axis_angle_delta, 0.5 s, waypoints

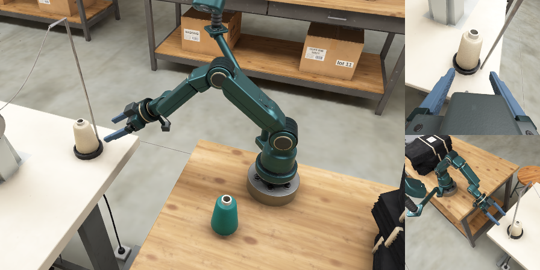R 382 -326 96, 65 -48 -59, -51 -85 13, 68. Camera 446 484 750, -31 -68 -66, -91 41 1

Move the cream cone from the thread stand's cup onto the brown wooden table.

position: 2.5 0.2 0.5; rotation: -0.12 -0.98 -0.16 17.9; gripper: 6.8
